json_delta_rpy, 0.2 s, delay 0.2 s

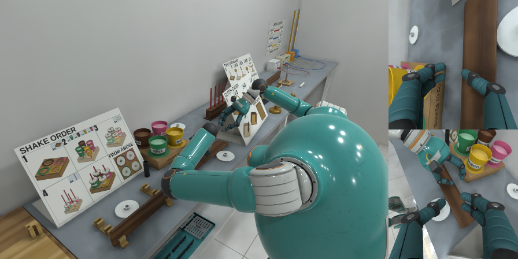R 441 -253 158, 42 54 -74, 88 -45 17, 28, tips 0 -23 145, 12 22 146, -12 22 147. L 523 -155 51, 52 -43 -74, -81 4 -59, 30, tips 0 24 146, 12 -23 147, -12 -23 147. Base. Camera -80 709 722, 52 -71 -48, -81 -59 0

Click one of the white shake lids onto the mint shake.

{"right": {"position": {"x": -13.6, "y": -0.3, "z": -20.3}, "rotation": {"roll": -0.5, "pitch": -0.6, "yaw": 5.4}}, "left": {"position": {"x": 0.5, "y": 0.4, "z": -0.3}}}
